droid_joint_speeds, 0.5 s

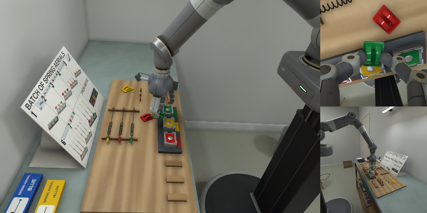R joints -18 57 -36 105 42 43 51, 576 -103 92, -1 -1 -100, -40 -92 1, 21, tips 0 -23 176, 30 101 173, 0 20 177, -30 101 173. Torso joints 917. Base. Camera 686 673 708, -12 -79 -60, -99 9 8

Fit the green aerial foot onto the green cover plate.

[-0.06, 0.09, -0.26, 0.11, 0.28, 0.16, 0.85, 0.96, 0.000, 0.000, 0.000, 0.000, 0.000, 0.000, 0.000, 0.000, 0.000, 0.000, 0.000, 0.000, 0.000, 0.000, 0.000, 0.000]
